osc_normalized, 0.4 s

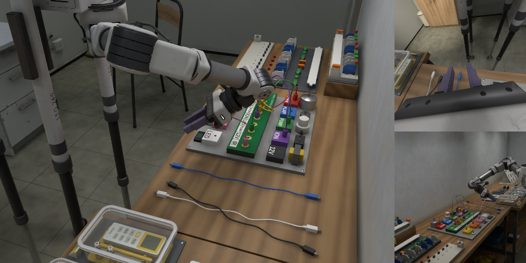R 518 -93 130, -79 -24 -56, -29 96 0, 30. Base. Camera 799 -908 677, -25 80 -55, 95 30 0

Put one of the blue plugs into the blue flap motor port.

[0.058, -0.070, -0.371, 0.005, 0.003, 0.096, 0.46, 0.000, 0.000, 0.000]
